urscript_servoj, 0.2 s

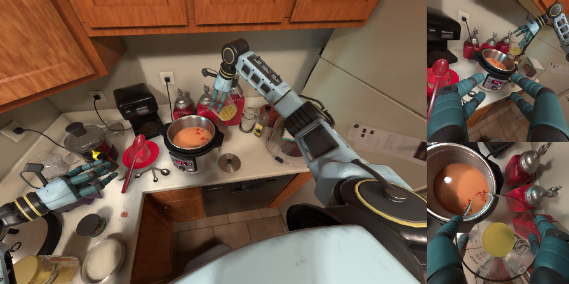R joints 70 40 -46 74 62 -91 53, 642 -290 367, 37 10 -92, 80 -53 27, 112, tips 19 -65 130, 19 67 130, -19 63 131, -19 -61 132. L joints -5 22 15 126 -97 74 -111, 458 172 350, 50 -81 -30, -70 -58 41, 42, tips 19 28 131, 19 -30 131, -19 -30 131, -19 30 131. Torso joints 943. Base. Head -25 49. Camera 125 -33 729, 59 -27 -76, -42 -91 0
servoj([1.2139, 0.6996, -0.8009, 1.2970, 1.0745, -1.5905, 0.9294]) # right
rq_move(0) # right
set_thumb([0.019, -0.065, 0.130]) # right
set_index([0.019, 0.067, 0.130]) # right
set_middle([-0.019, 0.063, 0.131]) # right
set_ring([-0.019, -0.061, 0.132]) # right
servoj([-0.0813, 0.3870, 0.2623, 2.1935, -1.6863, 1.2928, -1.9375]) # left
rq_move(159) # left
set_thumb([0.019, 0.028, 0.131]) # left
set_index([0.019, -0.030, 0.131]) # left
set_middle([-0.019, -0.030, 0.131]) # left
set_ring([-0.019, 0.030, 0.131]) # left
set_torso([0.943])
set_base([0.000, 0.000, 0.0000])
set_head([-0.4329, 0.8593])

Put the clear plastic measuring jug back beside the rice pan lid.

servoj([1.0534, 0.8242, -0.6864, 1.2690, 1.2199, -1.3987, 0.9158]) # right
rq_move(22) # right
set_thumb([0.018, -0.046, 0.135]) # right
set_index([0.020, 0.036, 0.136]) # right
set_middle([-0.018, 0.028, 0.135]) # right
set_ring([-0.018, -0.026, 0.136]) # right
servoj([-0.0828, 0.3867, 0.2628, 2.1949, -1.6868, 1.2924, -1.9377]) # left
rq_move(155) # left
set_thumb([0.019, 0.030, 0.131]) # left
set_index([0.019, -0.031, 0.131]) # left
set_middle([-0.019, -0.031, 0.131]) # left
set_ring([-0.019, 0.031, 0.131]) # left
set_base([0.000, 0.000, -0.0002])
